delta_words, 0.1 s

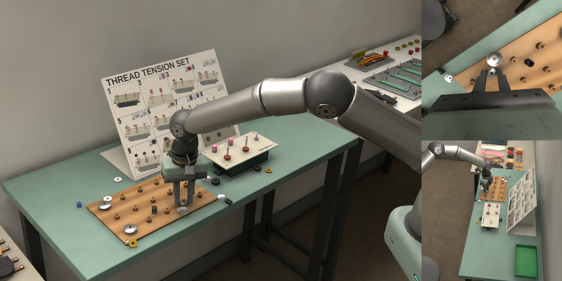R -37 809 1078, 0 100 1, -96 0 -27, 24. Base. Camera 1685, 2 50 86, 100 -4 0

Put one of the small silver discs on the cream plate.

R up 7 close 5 B500500500
